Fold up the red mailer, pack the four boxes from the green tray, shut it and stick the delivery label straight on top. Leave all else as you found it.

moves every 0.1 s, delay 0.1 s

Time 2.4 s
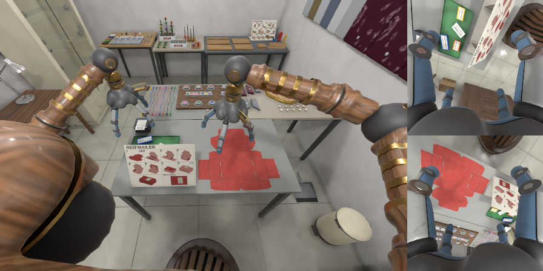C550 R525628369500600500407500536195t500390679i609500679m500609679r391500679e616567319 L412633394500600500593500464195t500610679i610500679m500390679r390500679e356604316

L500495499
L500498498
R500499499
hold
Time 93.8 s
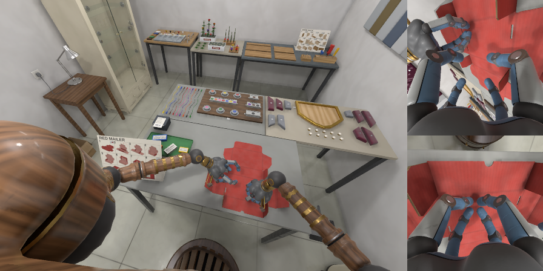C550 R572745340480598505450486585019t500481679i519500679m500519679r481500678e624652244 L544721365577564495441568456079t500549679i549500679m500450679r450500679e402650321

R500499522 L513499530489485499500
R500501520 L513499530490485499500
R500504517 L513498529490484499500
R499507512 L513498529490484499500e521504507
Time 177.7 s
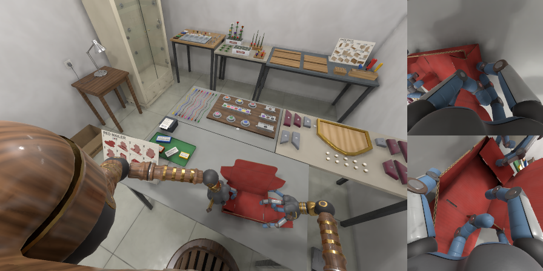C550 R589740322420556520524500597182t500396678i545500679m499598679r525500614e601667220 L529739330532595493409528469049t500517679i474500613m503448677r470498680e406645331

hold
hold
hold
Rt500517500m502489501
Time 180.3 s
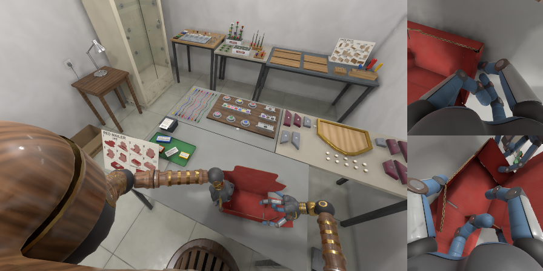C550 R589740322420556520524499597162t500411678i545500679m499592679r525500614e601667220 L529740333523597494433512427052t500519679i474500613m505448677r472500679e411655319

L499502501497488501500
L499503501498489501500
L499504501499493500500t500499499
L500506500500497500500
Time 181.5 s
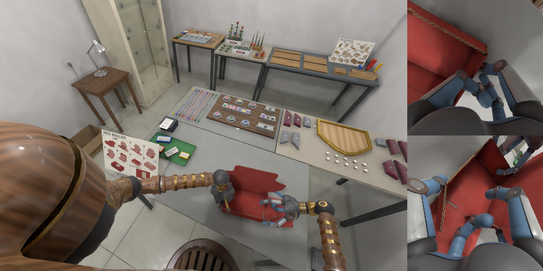C550 R589741323420556521524499597162t500411678i545500679m499593679r525500614e601667220 L529744334510599498446504416049t500517679i472501608m509448677r472500679e422660318

L502507498502499510500t500503502i504497512
L502508498503499510500i504496512
L502508499503499509500t500500499
L502510499502498508500
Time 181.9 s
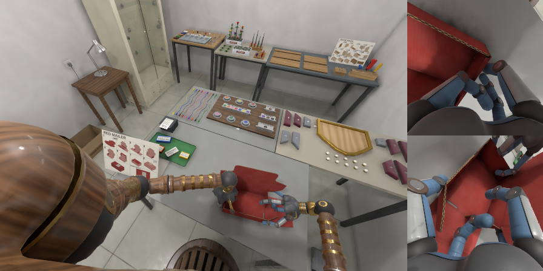C550 R589740323420556521524499597162t500411678i545500679m499592679r525500614e601667220 L529744334499600501446500416051t500519681i471501606m505448677r472500679e428661318

L501512499501498507500
L501514500501499505500
L501515500t500497498i503500511
L500516500t500496498
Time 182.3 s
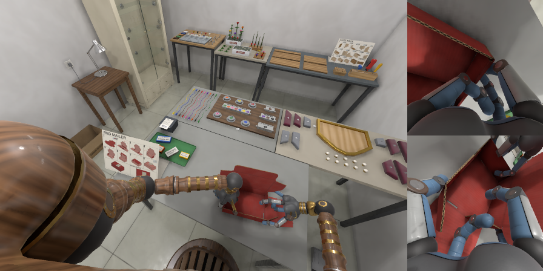C550 R589741323420556521524499597163t500411678i545500679m499593679r525500614e601667221 L530745334492600503448498415051t500519680i469500599m505448677r472500679e433662319

L500516500t500495497i503499512
Lt500494497i503499512
Lt500493497
L500515501t500493498i502498512
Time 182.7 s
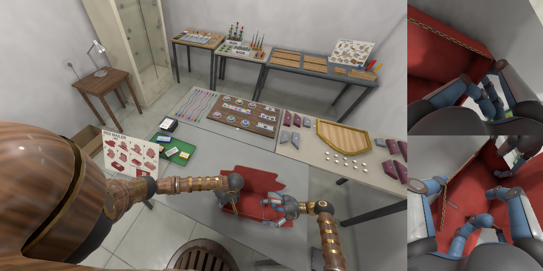C550 R589741323420556521524499597163t500411678i545500679m500593679r525500614e601667221 L530746334490599503447497415050t500518678i469500595m504448677r472500679e435662319

hold
hold
hold
Rt500496500m501493500
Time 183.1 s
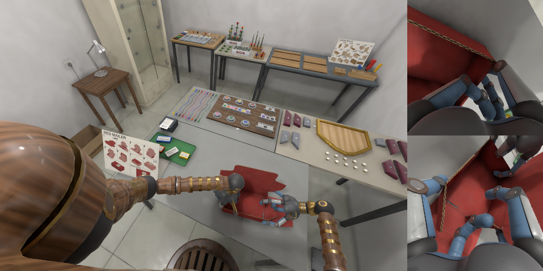C550 R589740323420556521524499597163t500411678i545500679m500593679r525500614e602667222 L530746334489599504447497415049t500517679i468500594m504448677r472500679e435662320

Rt500494500m501492500
Rt500493499m501490500 L500514501499499499500
Rt500498500m501487501
Rt500501500m501484501
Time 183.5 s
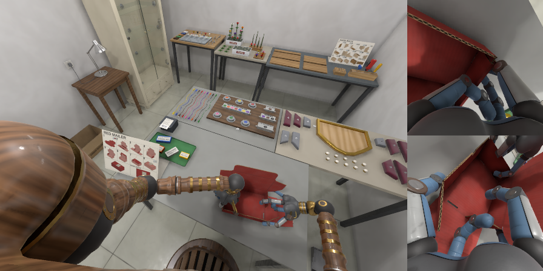C550 R589740323420556520524500597169t500404678i545500679m500593678r525500614e602667222 L530746334489599504447497415049t500517679i468500594m504448677r472500679e435662320

Rt500504500 L500514502
Rt500507500m500485501
Rt500511501m499485501
Rt500512501
Rt500511502m498485501
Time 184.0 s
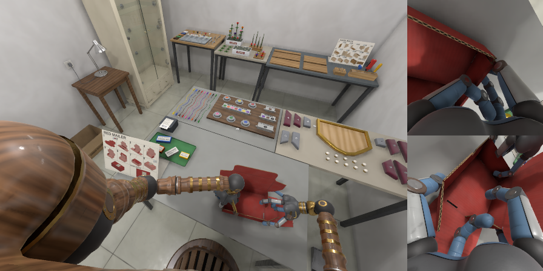C550 R589740324420556521524499597163t500409678i545500679m500592678r525500614e602667222 L530746334489599504447497415049t500516679i468500594m504448677r472500679e435662320

Rt500507502
Rt500502502
L500513502
L499507502499500498500
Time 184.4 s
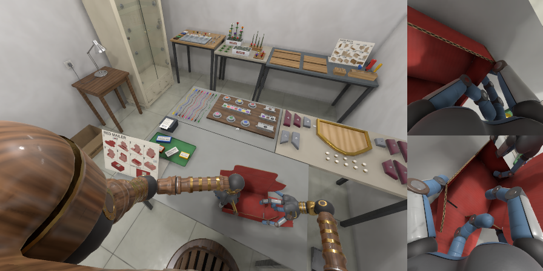C550 R589740323420556520524499597161t500411680i545500679m499592678r525500614e602667222 L530746334489599504447497415049t500517679i468500594m504448677r472500679e435662320

Rt500497498m501494501 L499501502498501497500
Rt500496497m502490502 L498497502498503496500
Rt500496496m503490502 L498494501498505495500t500500498i502501512
Rt500499498m504489503 L497493500497505493500t500504500i503502512
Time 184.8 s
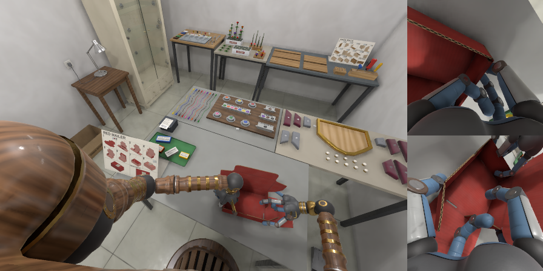C550 R589740323420556520524499597165t500406678i545500679m499591678r525500614e601667220 L529745334492600503444498417048t500515679i469499601m504448677r472500679e432661319

Rt500503500m504489502 L497494499497504491500t500506500i503503511
Rt500507504m503488502 L497497500497501491500t500502498i504502509
L497499500497498492500t500497497i505500506
L497500501498494493500t500492497i505497503
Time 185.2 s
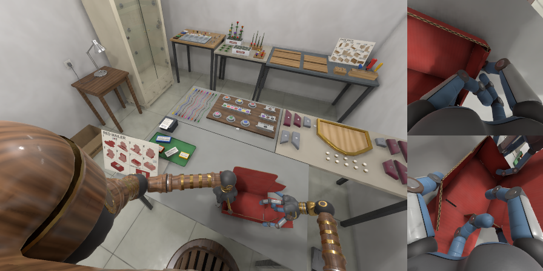C550 R589740322420556520524500597162t500405677i545500679m502587680r525500614e601667220 L529743334505600499440502420053t500521678i473502615m504448677r472500679e422659318

L498502501498491495500
L499503500499493499500
L499504499500496503500t500501503i497500497
L500506499502498506500t500502504i495501495
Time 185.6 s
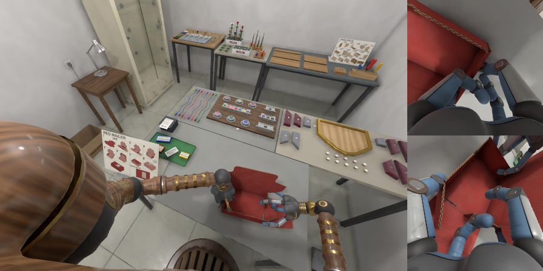C550 R589740322420556520524500597161t500406679i545500679m501587680r525500614e601667220 L529743334510599497448503415050t500516677i476499615m506446677r472500679e421660315

L501507499503499508500i495502496
L501507499502499510500t500502503i496502498
L501508499502499510500t500501501i500501503
L501509498503499508500t500500499i504500509
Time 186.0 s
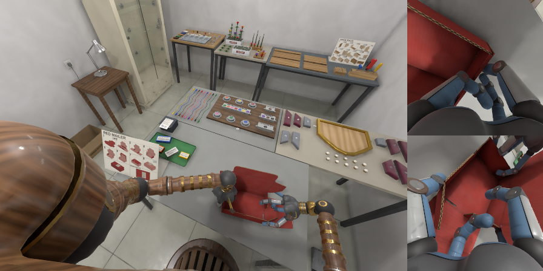C550 R589741323420556520524500597161t500406679i545500679m501587680r525500614e601667220 L529744334498600500448499414051t500518682i470501607m505448677r472500679e429662317

L500510498503500507500
L500512498502500506500
L500514498501499506500t500498497i504497509
L500515498t500497496i503496511
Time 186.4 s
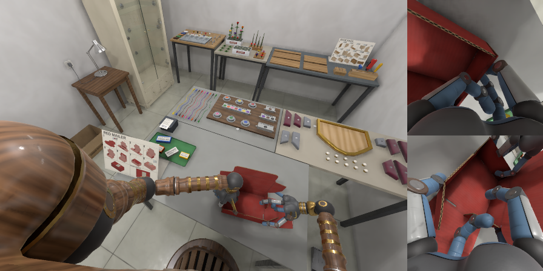C550 R589741323420556520524500597161t500407679i545500679m501587680r525500614e601667221 L529745335489599503448497414051t500518680i469501600m506448677r472500679e435662318

L499516499t500497495i503496512
L499516500t500497497i502497512
Lt500498500i502497512
Lt500499502i502497512
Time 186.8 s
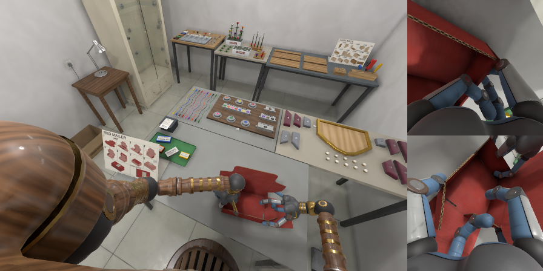C550 R589741323420556520524500597161t500407679i545500679m501588680r525500614e602667222 L529746335487599505448497415049t500517676i468501593m505447677r472500679e436662318

hold
L499515501
hold
Rt500502500m500506500
Rt500501500m500507500
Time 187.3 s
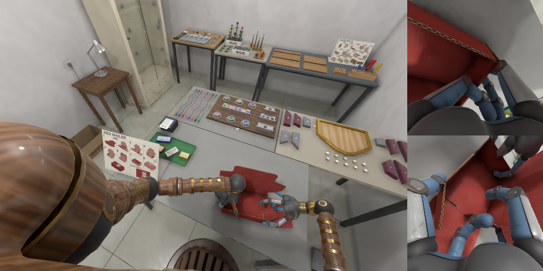C550 R589741323420556520524500597161t500407679i545500679m501588680r525500614e602667222 L529746335486599505448497415049t500516678i468500591m505447677r472500679e437662318

Rt500500501m500508499
Rt500498500
Rt500497500m500500501
Rt500498500m500498500
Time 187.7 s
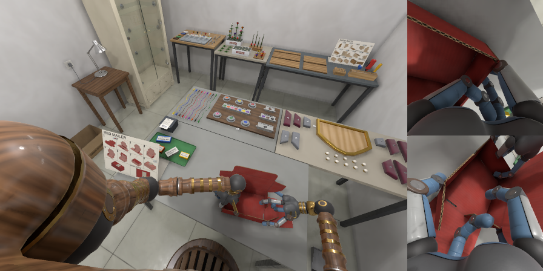C550 R589740323420556520524500597171t500405679i545500679m501596679r525500614e602667222 L529746335486599505448497415049t500516678i468500591m505447677r472500679e437662319

hold
Rt500503501m500498500
Rt500507501
Rt500510501
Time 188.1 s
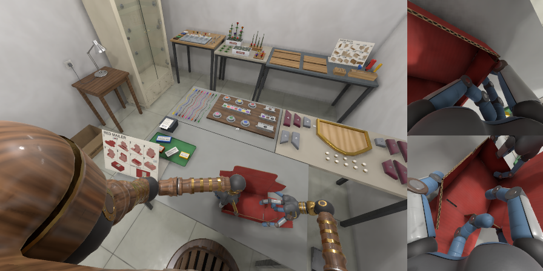C550 R589740323420556520524500597171t500403679i545500679m501593680r525500614e602667222 L529746335486599505448497415049t500516678i468500591m505447677r472500679e437662319

Rt500511501
hold
Rm500497500
Rt500502500m500495501
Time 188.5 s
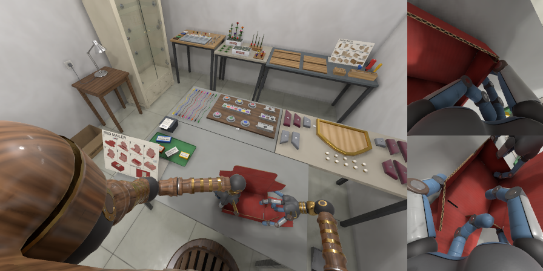C550 R589740323419556520524500597165t500409679i545500679m502594680r525500614e602667222 L529746335486599505448497415048t500515678i468500591m505447677r472500679e437662319

Rt500499500m499494501 L499512501498499499500
Rt500496500m499492501 L498506500498502497500
Rt500494500m499491501 L497499499497505495500
L497495499496506494500i502501512
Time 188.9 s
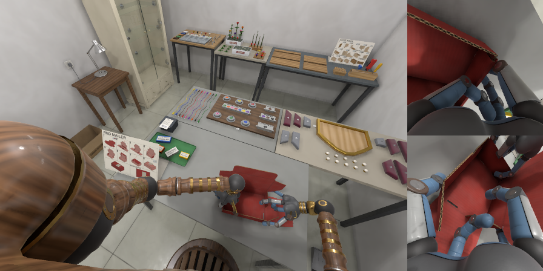C550 R589740323419556520524500597168t500404679i545500679m501592680r525500614e601667221 L529745334490599504444498417049t500516679i468499596m504447677r472500679e433662318

L497493499497506495500i502503512
L498494498498506497500i502504512
L499495497498504497500i503504512
L499497498498501497500i504502510
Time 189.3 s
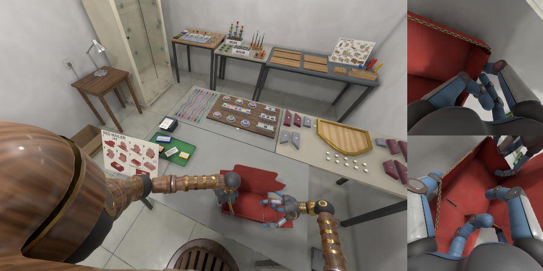C550 R589740322419556520524500597171t500400678i545500679m501590680r525500614e601667220 L529743333496600501437499422050t500517679i470502610m504448677r472500679e429660319

L499499500499498496500i504499506
L498501501500493496500
L497501501500490498500
L499502500500492502500t500499500i502496498
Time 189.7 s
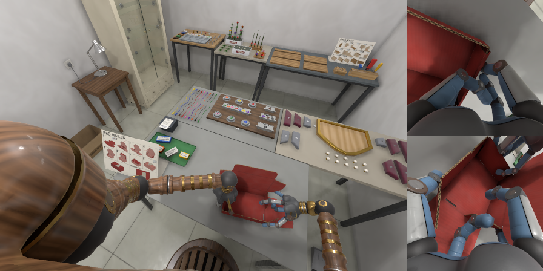C550 R589740322419556520524500597171t500400678i545500679m501590680r525500614e601667220 L529743333501600500444501417049t500517679i474502615m505447677r472500679e425661316

L500504499501496505500i502496497
L501507499502499506500t500499501i502496498
L501509499502500506500i502497502
L500510499i502498508m498500500
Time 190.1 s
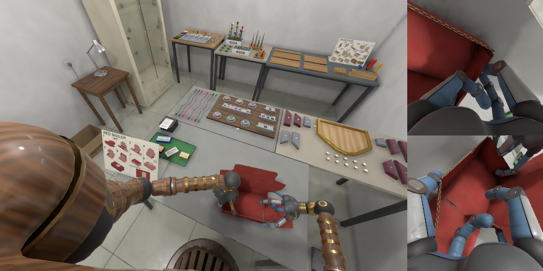C550 R589741323420556520524499597171t500400678i545500679m500590680r525500614e601667221 L529744333493600502446498416048t500516680i474499606m504448677r472500679e431662317

L499512500500499502500t500499500i503499511m498501500
L499513500500499502500
L499515500500500503500i501502509
L499516500500500502500i503503512
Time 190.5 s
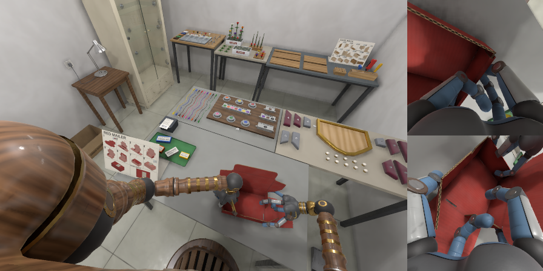C550 R589741323420556520524499597171t500400678i545500679m500591680r525500614e602667221 L529745334491600503446497416048t500516680i473499603m504448677r472500679e434662317

L499517500i503503512
L499517500i503503512
Rt500513500m501504500 Li503503512
Rt500517500m501506500 L498516499i503502512
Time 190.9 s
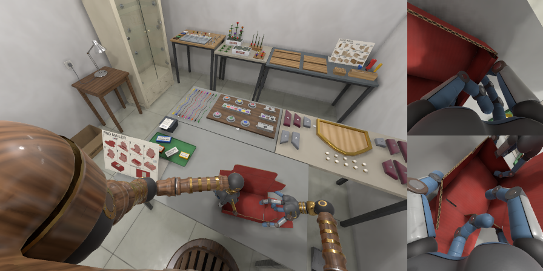C550 R589741323420556520524500597168t500403679i545500679m501591680r525500614e601667221 L529746334489599503446496416049t500518681i473501600m503449677r472500679e435663318

Rt500518499m501506500
Rt500511500m499502500 Li503498512
Rt500501502m498495501 Li502497512
Rm497491501
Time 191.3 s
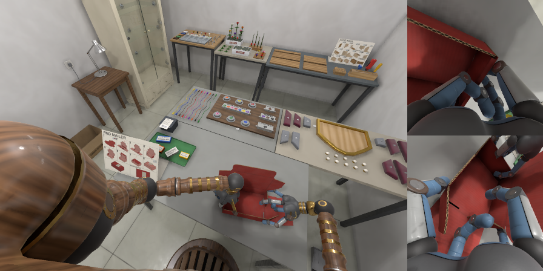C550 R589741323419556520524500597164t500415678i545500679m502599680r525500614e601667221 L529746334489599503446496416048t500517680i472501595m503449677r472500679e435663317

Rt500488499m500500501 Li502497512
Rt500487498m501496503 Li502496512
Rt500487498m502494503 Li502497512
Rt500493500m502494503
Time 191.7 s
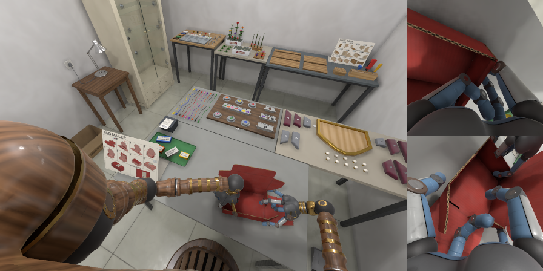C550 R589740323420556520524499597177t500401678i545500679m503598681r525500614e602667221 L529747333490599504446497416047t500515680i472500593m503449677r472500679e434663317

Rt500496500m501497502
Rt500496500m500499501
Rt500495500m498504500
Rt500495500m497508498
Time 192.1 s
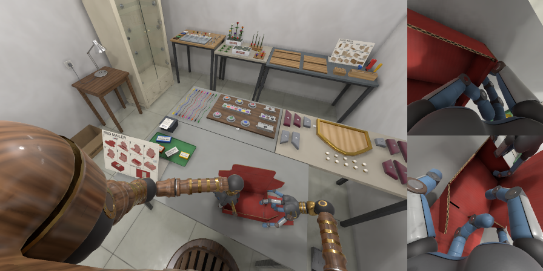C550 R589740323420556520524499597185t500395678i545500679m503599682r525500614e601667221 L529747334490599504446498416047t500515680i472500593m503449677r472500679e434663317

Rt500495499m497512496
Rt500495499
Rt500496500m500505498
Rt500499501m500501500
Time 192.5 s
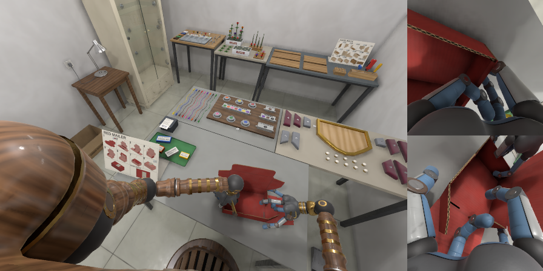C550 R589740323420556520524500597195t500388677i545500679m501610678r525500614e602667222 L529747334490599504446498416047t500515680i471500592m503449677r472500679e434663317

hold
hold
Rm499499500
R500500501
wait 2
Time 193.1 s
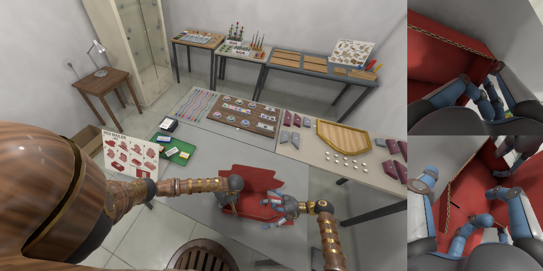C550 R589741323420556520524500597195t500389678i545500679m500609679r525500614e602667222 L529747334490599504446498416047t500515680i471500592m503449677r472500679e434663317

hold
R513489497 L499506499498505500500e501497507
R527478493 L500499497497511500500
R531470492 L499491497496514499500i502501512
R526467493 L498482497496515497500i502503512
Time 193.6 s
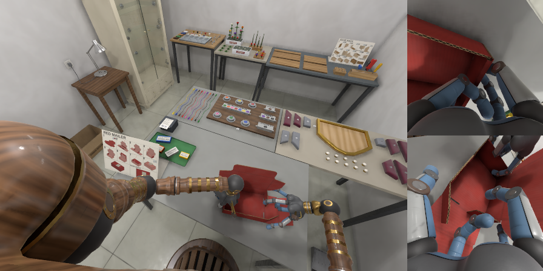C550 R597734321420556520524500597195t500389678i545500679m500609679r525500614e606665218 L529745332490599503437496423047t500516680i472498600m503449677r472500679e433660321

R519469493 L497471497497513495500i502504511
R514474494e514492496 L497467498498511495500i502501510
R507484496 L497477499499507497500i501499505
hold
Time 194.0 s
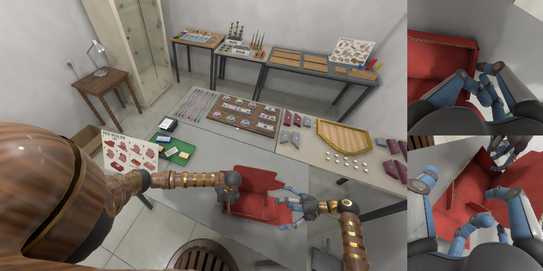C550 R605722319420556520524500597195t500389678i545500679m500609679r525500614e610662216 L529733331497600501423499436047t500515680i475501613m503449677r472500679e426656325

R499499500
hold
L499500499
R498499499 L499499499
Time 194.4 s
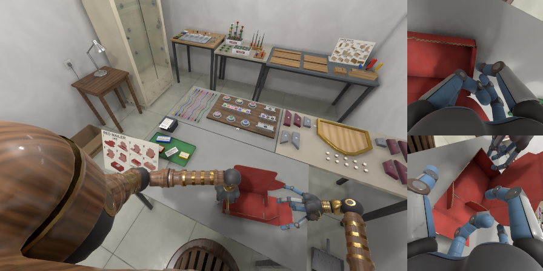C550 R605722318420556520524500597195t500389678i545500679m500609679r525500614e610662215 L528733331497600501423498436047t500515680i475500614m503449677r472500679e426656325

R499497498 L498497499500501499500
R500496498 L498495500
L498496500500501499500
R499499499
